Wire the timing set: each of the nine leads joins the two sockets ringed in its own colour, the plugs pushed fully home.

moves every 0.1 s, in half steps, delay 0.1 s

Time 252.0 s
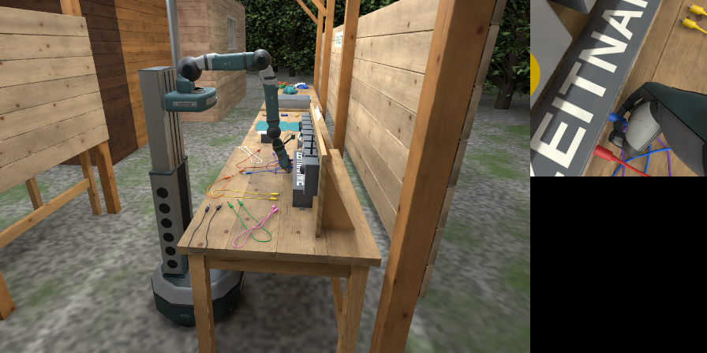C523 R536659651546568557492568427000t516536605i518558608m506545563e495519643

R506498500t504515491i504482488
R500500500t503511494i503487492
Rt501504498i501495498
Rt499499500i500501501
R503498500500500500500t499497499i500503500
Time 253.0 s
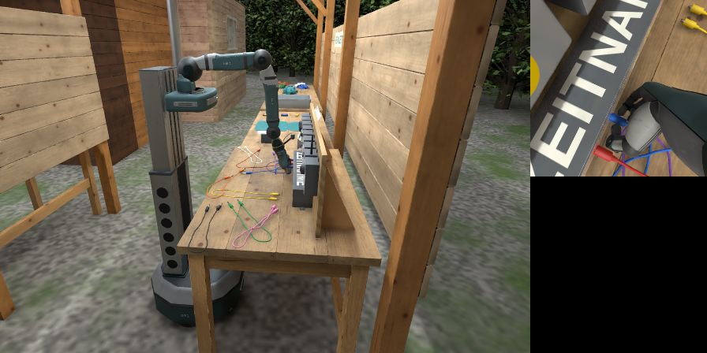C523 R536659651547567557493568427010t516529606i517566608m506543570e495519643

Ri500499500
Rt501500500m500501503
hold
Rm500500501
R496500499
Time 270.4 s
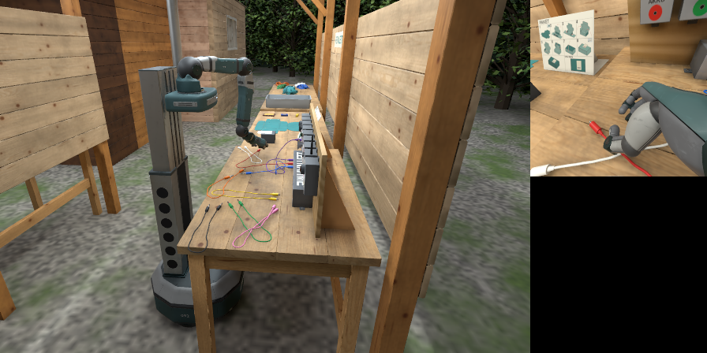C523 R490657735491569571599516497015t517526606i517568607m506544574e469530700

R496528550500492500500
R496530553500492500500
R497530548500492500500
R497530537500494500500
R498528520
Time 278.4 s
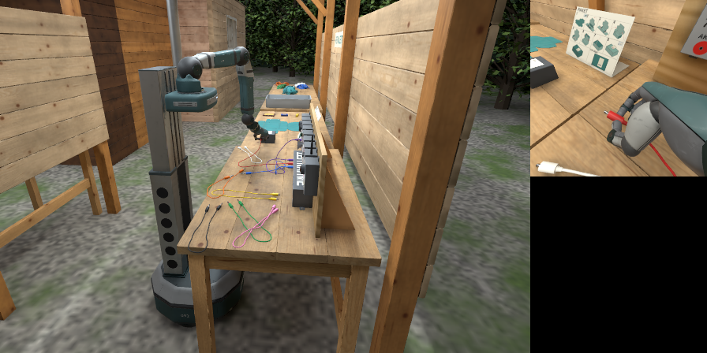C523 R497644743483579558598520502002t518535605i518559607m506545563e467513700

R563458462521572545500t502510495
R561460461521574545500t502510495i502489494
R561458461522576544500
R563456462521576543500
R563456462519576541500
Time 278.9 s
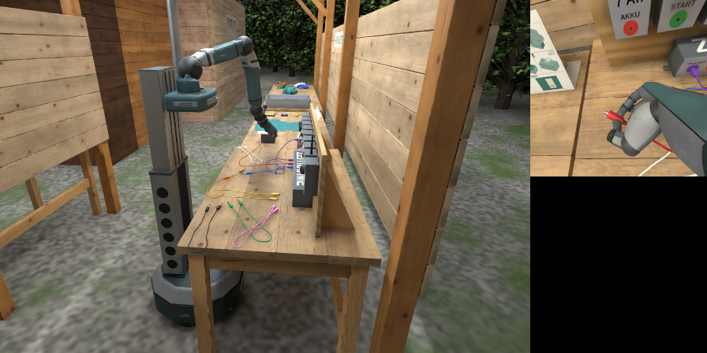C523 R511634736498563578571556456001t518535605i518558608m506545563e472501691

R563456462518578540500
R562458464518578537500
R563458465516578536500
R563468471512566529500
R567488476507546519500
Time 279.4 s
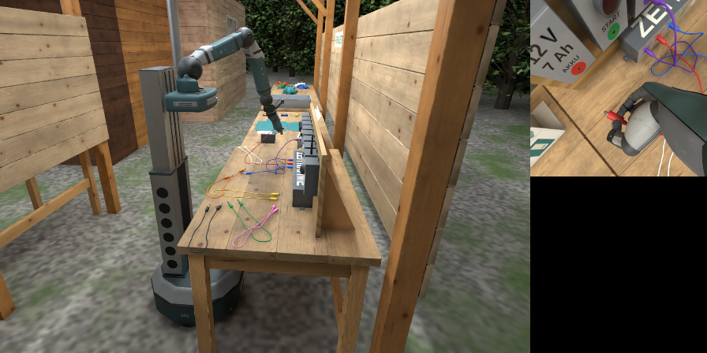C523 R528623728532556576511578438001t518536605i518558608m506545563e473493684

R564508485502526510500
R560518489499510504500
R544518493497502500500t502508497i502491495
R522510496t501505499i501494497
R505502497t501504499i501495497
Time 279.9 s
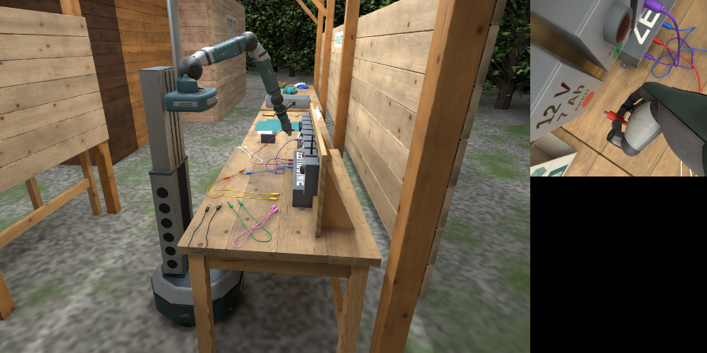C523 R541626725538558572500578437002t518535606i518559608m506545563e478499681

hold
hold
hold
R514502499499500501500
R525504498496500504500
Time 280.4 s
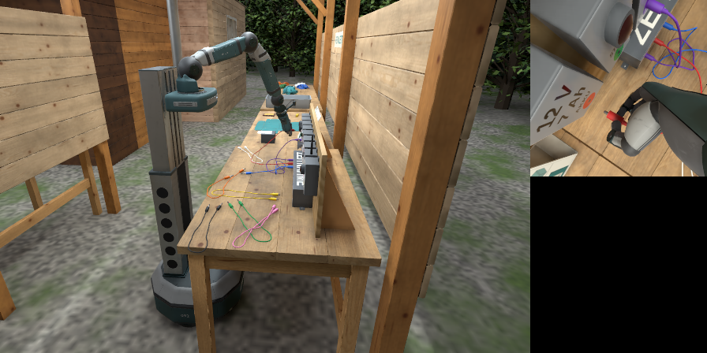C523 R543626725538559572500577437002t518535606i518559608m506545563e478500681

R532506497495502506500
R532506497496502504500
R525502496497502503500
R517500496
R510494498
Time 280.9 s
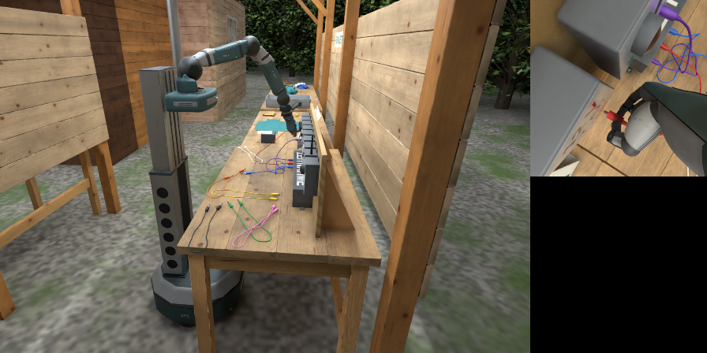C523 R549627724537562570497576435002t518535606i518559608m506545563e480504680

R506492500
R503492497
R502494494t501506498i501494497
R501500496t502507497i502492496
R501506499t502508496
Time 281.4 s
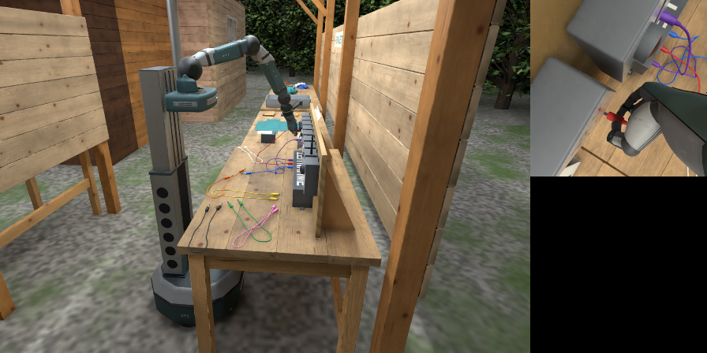C523 R549626723537562570497576435002t518535606i519559608m506545563e480503680

R501506501t502507497i501493496
R504502504t501504498i500495497
R507498504t502505498
R509496502t502506498i501494497
Rt502507497i501492496
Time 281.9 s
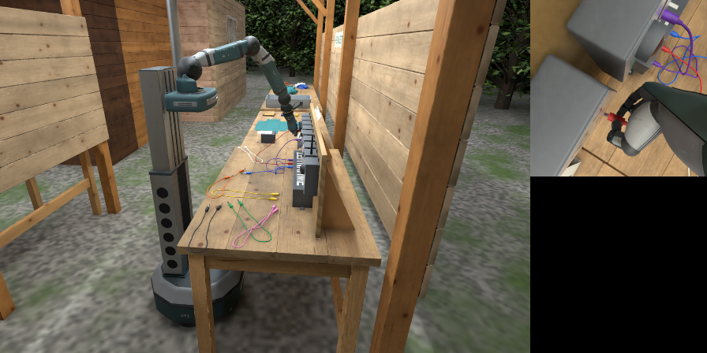C523 R550626724537562570497576435002t518535606i518559607m506545563e481504680

R506500500t502509496i502491496
R503500500t502510495i502490495
Rt502511495i502489494
hold
hold
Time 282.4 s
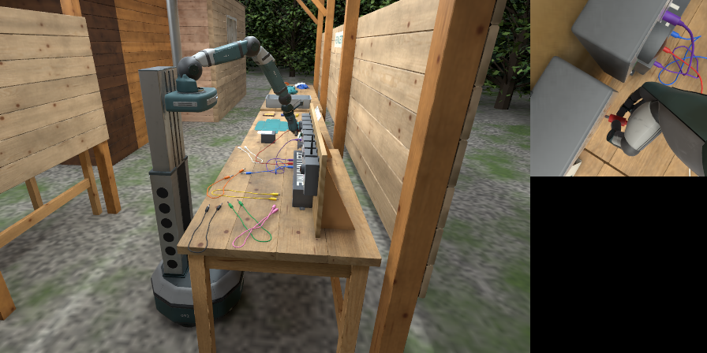C523 R550626724537562570497576435002t518535606i518558608m506545563e481504680

R499500501
R494500500
R489500501i502490494
R484500500t501507497i502493496
R483500501t500504498i501495497
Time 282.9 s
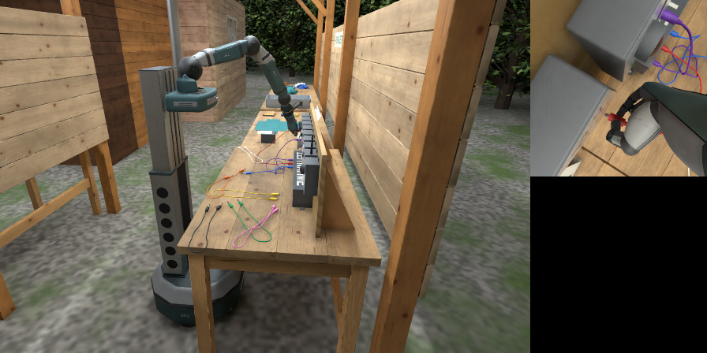C523 R549626724537561570497576435001t519535606i518558608m506545563e480503680

R484500500
R489500501
hold
R500500500
hold
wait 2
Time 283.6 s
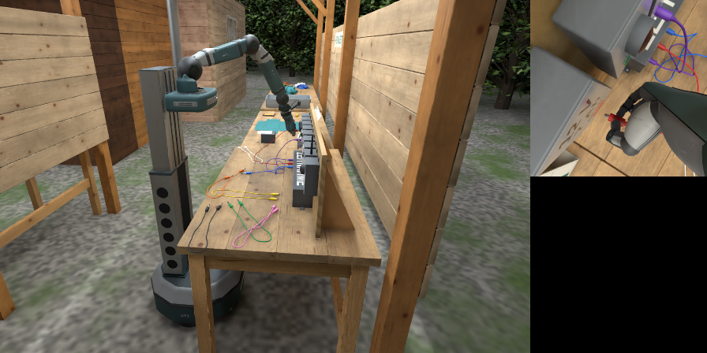C523 R546626724537561570497576435002t519535607i518558608m506545563e480502680

R503504500511510491500
R506506500522522482500
R507508498527526479500t500505497
R510506498527524481500t500505498
R510504498516514488500
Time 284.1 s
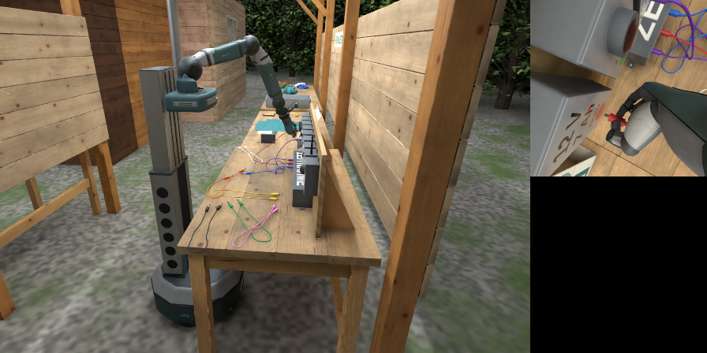C523 R549627724557542571498587450002t519535606i518558608m506545563e480504681

R513500498507506495500
R510494498
R505488497
R502484494
R501488490499500499500
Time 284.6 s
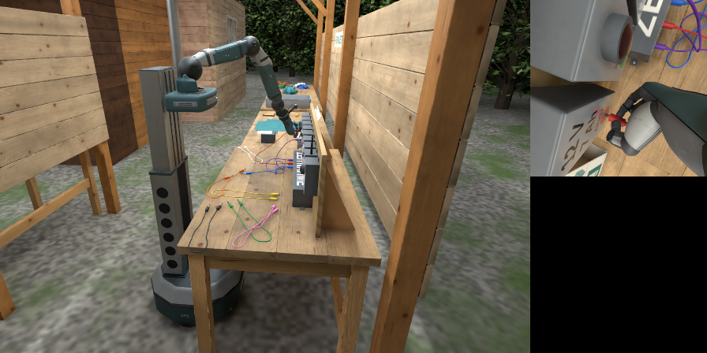C523 R551625723558541571499587451002t519535606i518559608m506545563e480503680

R501498493i501494497
R501508499t501507497i502492496
R502510504500500500500t500505497i501493496
R503506505i501495497
R507500504t501505498
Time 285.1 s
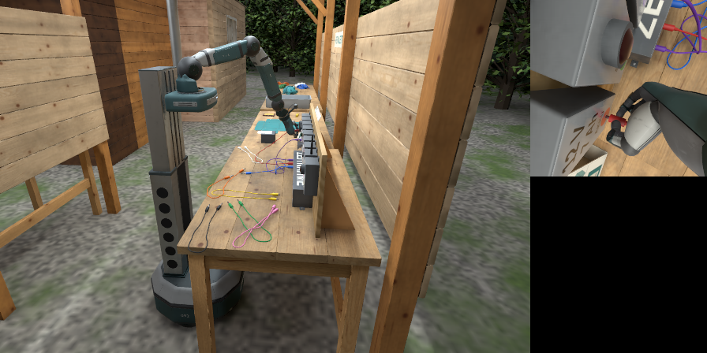C523 R551626723558541571499587451002t518535606i518559607m506545563e481504680

R507496501t501505498
R507496501t501506497i501494497
Rt501507497i501493497
R504498501t502508497i502492496
Rt502509496i502491495
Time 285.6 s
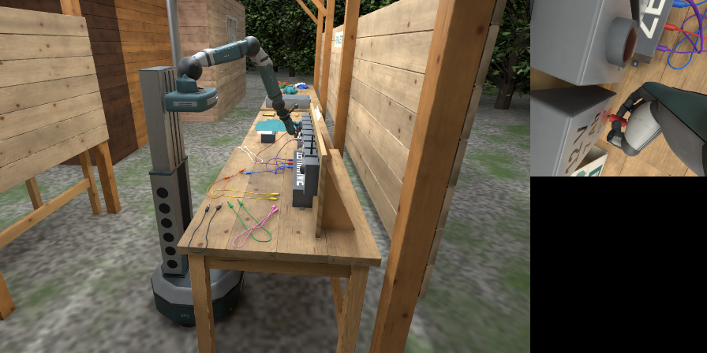C523 R552626723558541571499587451002t518535606i519559608m506545563e481504680

Rt502513494i502487493
R504496501500502503500t503520488i504481487m500500501
R504496501499504507500t504524484i505478484
Ri505477483
R506496502m500500499
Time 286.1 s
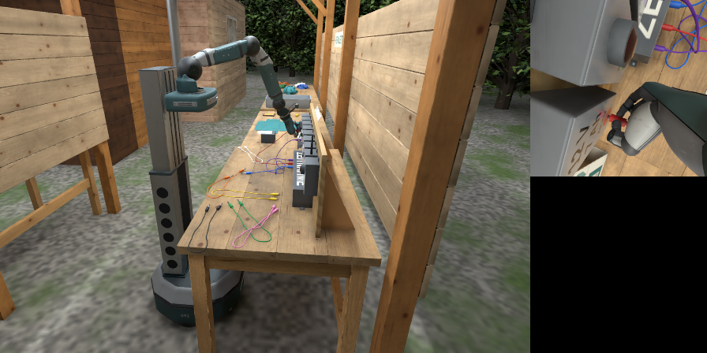C523 R552626723558543569495587450001t518536606i518559608m506545564e481504680

R511496502
R514496502
R519496503
R521494503499500499500
R520492502
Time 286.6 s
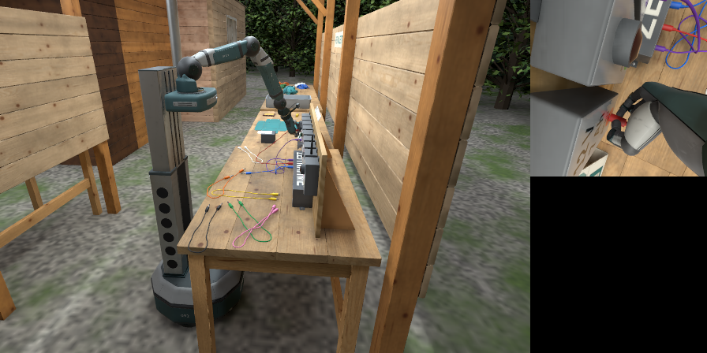C523 R553626723557544569495586450001t518536606i518559608m506545563e481504680

R517490502
R517492505
R516494506501500499500i506476481
R516496503
R516496500
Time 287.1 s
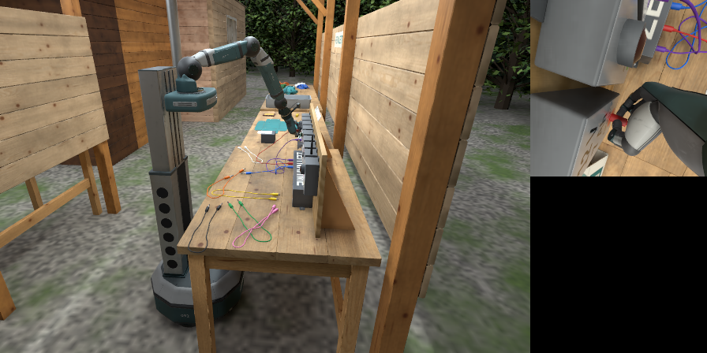C523 R553625723558544569494586450001t517537606i518559609m506545563e481504680

hold
R516494503t504523483i506476482
hold
hold
R511496502t504520487i505479485
R507498501t503517489i504481487
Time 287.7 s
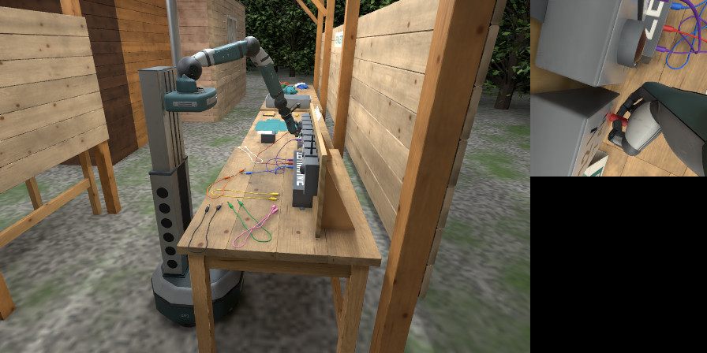C523 R553625723558544569495586450000t517537606i518560609m506545563e481504680

R503498500t503515491i504483489
R500500500499498499500t502511494i503487493
R499500499t501504498i501495498
Rt499499500i499501500
Rt499497500i498503500
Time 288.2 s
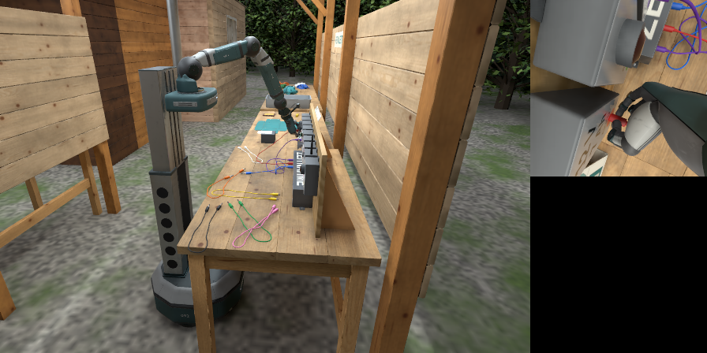C523 R553626723557544569495586450001t517536606i519559609m506545563e481504680

R500500500500500500500t500495501i499506500
Rt500493501i499505499m500499505
R500500500t501496500m500499506
Ri500500499m500500506
Rm500500506
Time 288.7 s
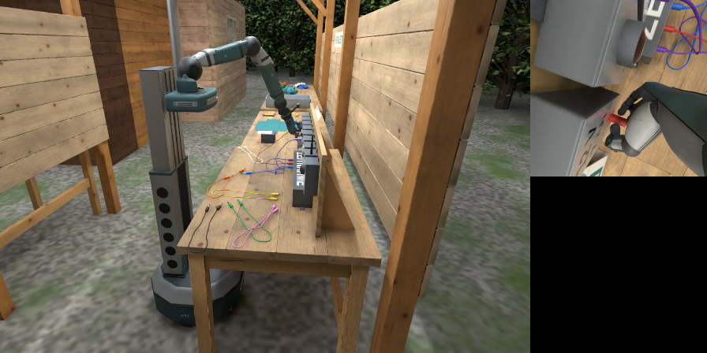C523 R553626723557544569495586450010t518529607i517565608m506544569e481504680

Rm500500505
Rm500500504
hold
Rm500500501
R497498500
R484494494
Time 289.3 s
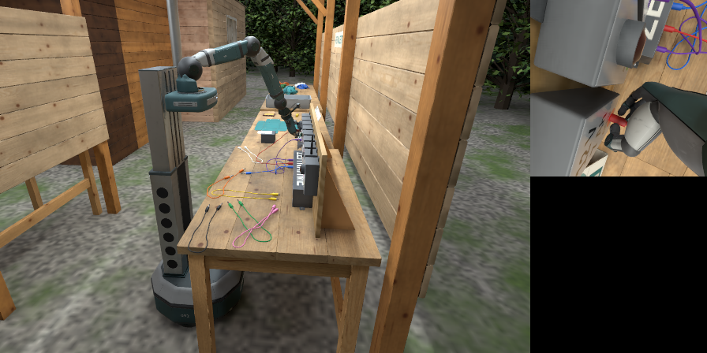C523 R553625723557544569495586450010t518529607i517565608m506544574e481504680

R467490489500498500500t500499500i500501500
R453486490
R447482493500496500500
R450480499500494500500
R458482503
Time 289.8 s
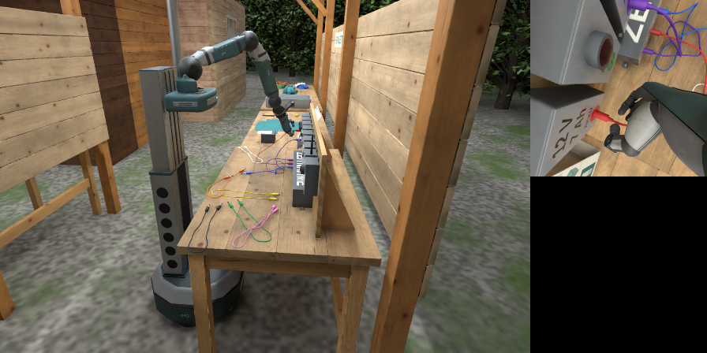C523 R542622721555543571497586450011t518528606i518566608m506544574e477496680

R473490503
R489496503500498500500
R499500501
hold
hold
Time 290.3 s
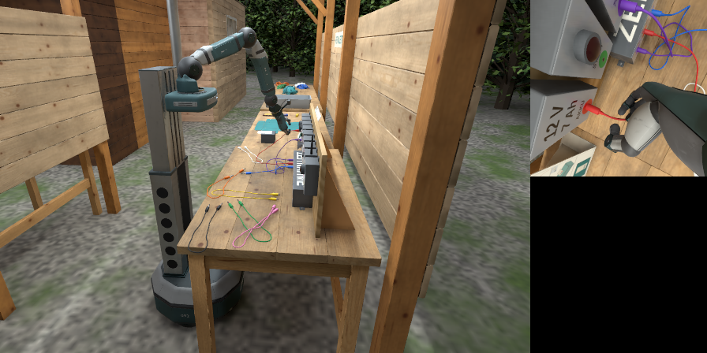C523 R539620722554544572498586449011t518528607i518566608m506544574e476494680

hold
R488482492
R476470484
R463476475
R456498471
R462516477
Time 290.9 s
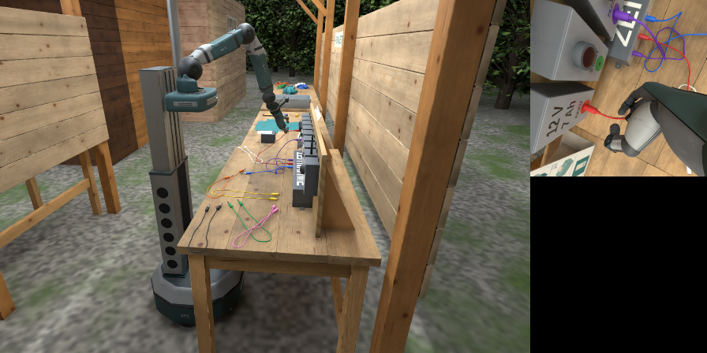C523 R533616718554543572498586449011t518528607i518566608m506544574e473488679

R472526483
R484520491
hold
R499502499
hold
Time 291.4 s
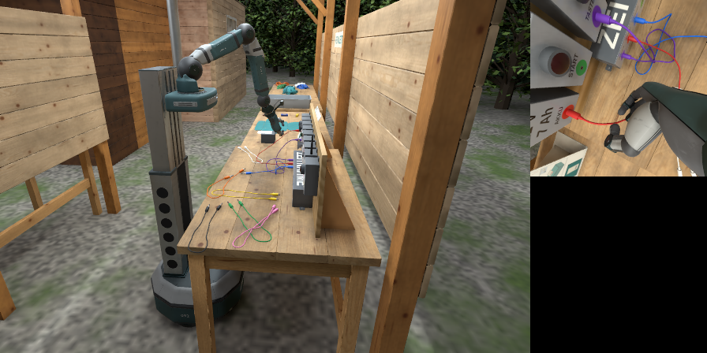C523 R528620715554543572498586450011t518528607i518566608m506544574e474490679

B499500500
B490500500
B475500500
B462500500
R492494501 B458500500
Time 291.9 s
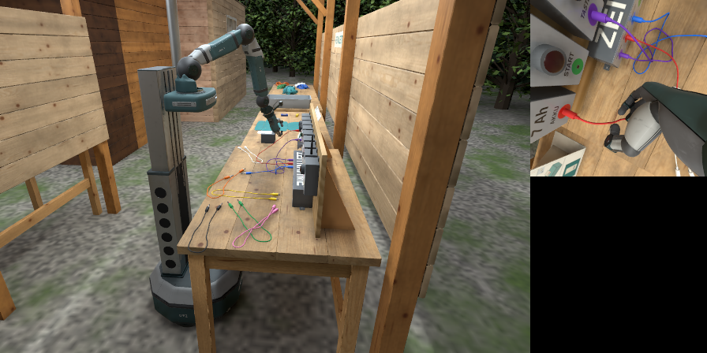C523 R520621716554544572497586449011t518528607i518566608m506544574e466490680

B466500500
B482500500
hold
hold
hold
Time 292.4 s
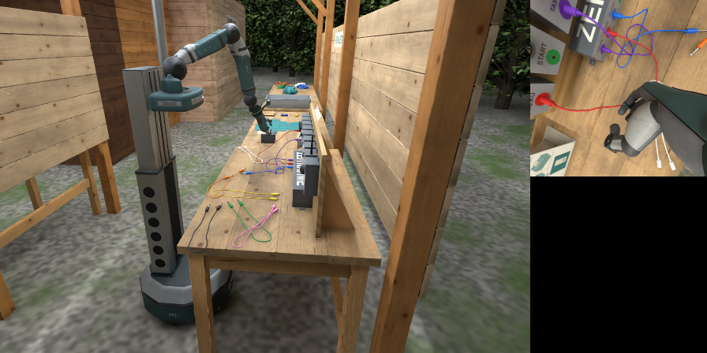C523 R511621717554544572497586450011t518528607i518566608m506544574e457490681

hold
hold
hold
hold
hold
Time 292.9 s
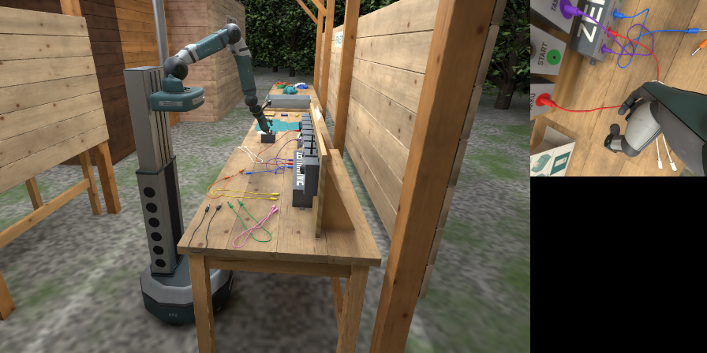C523 R511620717554544572498586449011t518528607i518566608m506544574e457490681

hold
R494504471493490493500t500498500i500501500
R488510438485478487500
R480516405476468482500
R476518385470464479500
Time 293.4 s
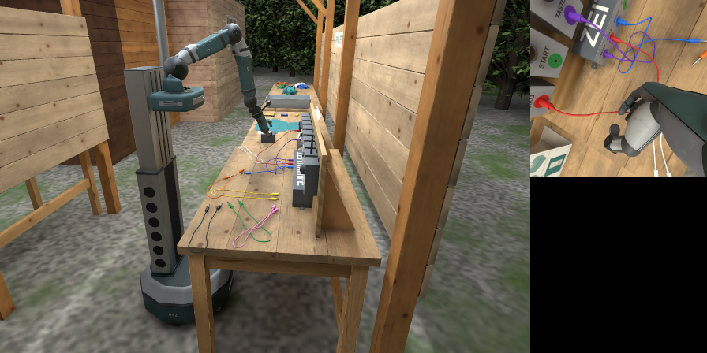C523 R509622709550545574508582444013t518527606i518567608m506544574e460490676

R473520374466462478500
R472522368460460478500
R472522368459462480500
R472520368458464481500
R472518368455466484500
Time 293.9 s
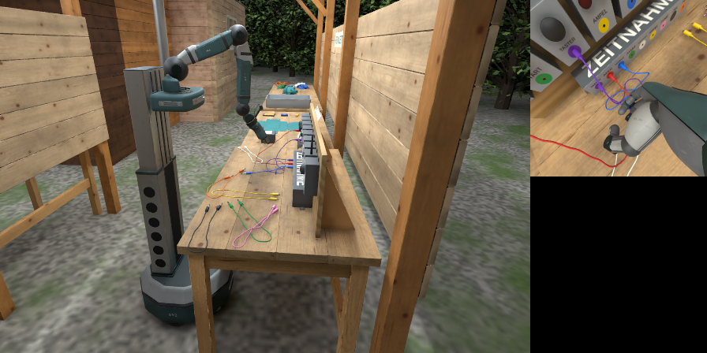C523 R500628674533564570546553429014t518527606i518567608m506544574e468493658

R471520370454466486500
R472520371453468490500
R470520371451470492500
R470520371450470496500
R470520371449470500500
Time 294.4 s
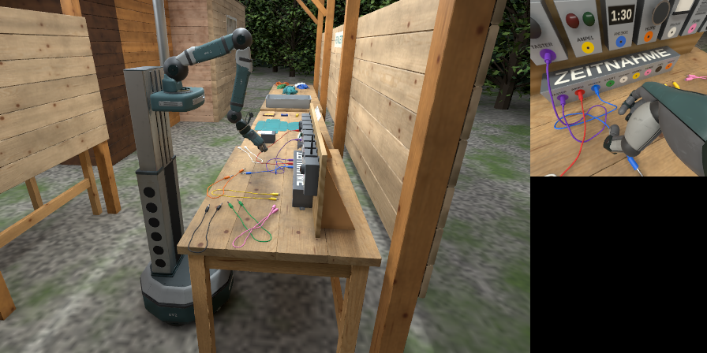C523 R492634640523586546570518431014t518527606i518567608m506544574e472498633

R471522373449470503500
R471522373448470505500
R470522374447470509500
R468522373448470513500
R468522373447468517500
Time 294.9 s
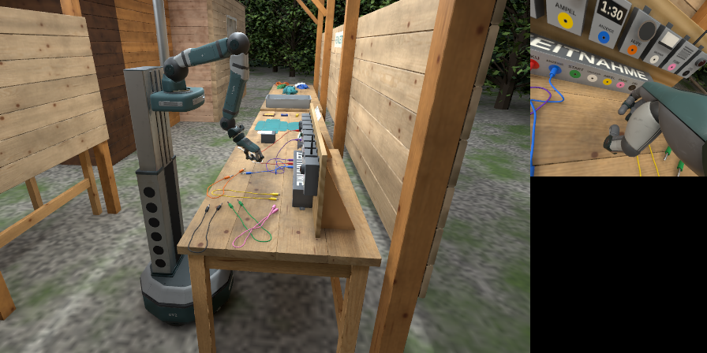C523 R484640608510599507586495449014t518527606i518567608m506544574e468503609

R468524373447468520500
R470524374448466523500
R468524373449466524500
R468524373449466527500
R467526374451466531500
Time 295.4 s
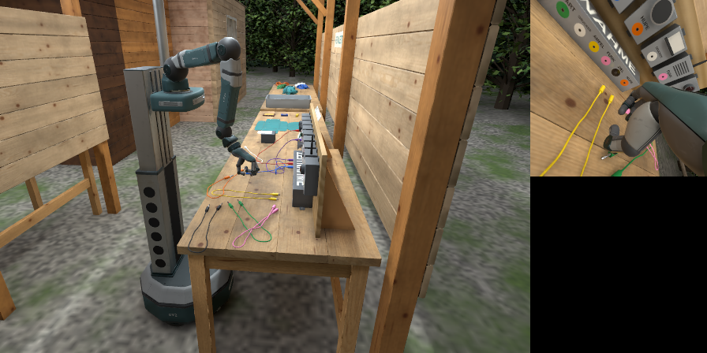C523 R477645577496594468597496476014t518527607i518567608m506544574e459509589

R470528380454466531500
R474532391458468529500
R488540426471478520500
R502544464487488512500
R506530490
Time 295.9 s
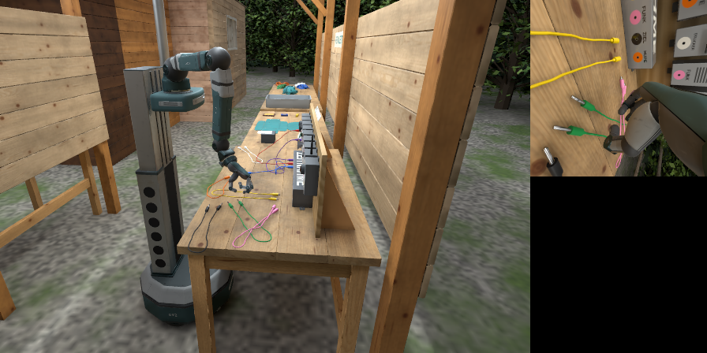C523 R472655551488576436599516500014t518527607i518567608m506544574e452520579

hold
hold
hold
hold
hold
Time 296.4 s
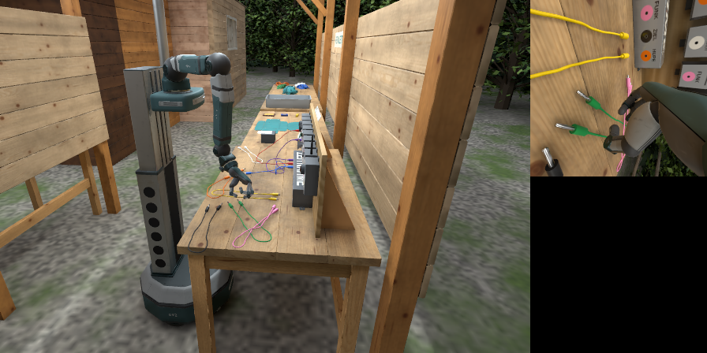C523 R473656551488576436599516501014t518527607i518567608m506544574e453521579

R503502500
hold
hold
hold
R501516511500498500500
